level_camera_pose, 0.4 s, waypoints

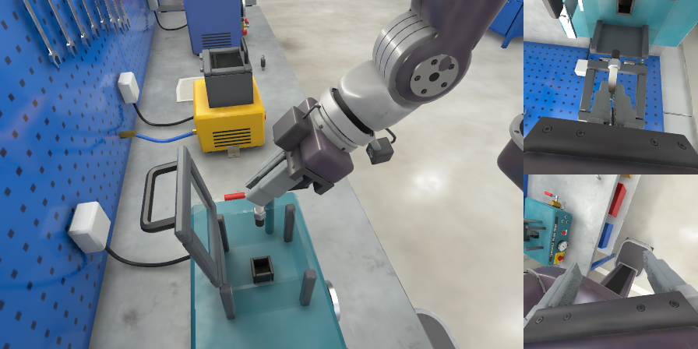R 558 168 523, -41 91 5, 72 29 63, 94. L -7 292 257, -65 76 -2, 4 1 -100, 10. Camera 1547, -1 72 70, 100 1 0
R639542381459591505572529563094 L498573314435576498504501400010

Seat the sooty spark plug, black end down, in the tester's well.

L498597312435576496507500400000
